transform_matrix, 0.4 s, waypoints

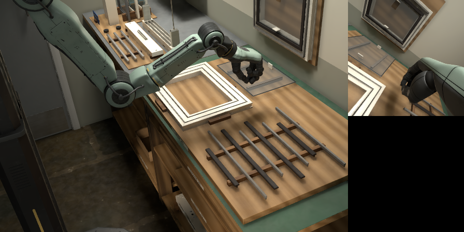R 709 -63 185, 10 0 -100, 99 1 10, 0, tips 21 52 144, 29 66 148, 7 66 146, -14 48 77. Base. Camera 39 -1225 979, 25 78 -57, 92 -37 -10
matrix: -0.012 0.995 0.099 0.709 1.000 0.012 -0.003 -0.063 -0.005 0.099 -0.995 0.185; gripper: 0.000; thumb: 0.021 0.052 0.144; index: 0.029 0.066 0.148; middle: 0.007 0.066 0.146; ring: -0.014 0.048 0.077
base: 0.000 0.000 0.000

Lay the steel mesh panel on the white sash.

matrix: -0.026 0.989 0.143 0.760 1.000 0.025 0.008 0.069 0.004 0.143 -0.990 0.136; gripper: 0.017; thumb: 0.020 0.038 0.148; index: 0.030 0.074 0.150; middle: 0.008 0.075 0.150; ring: -0.013 0.048 0.080
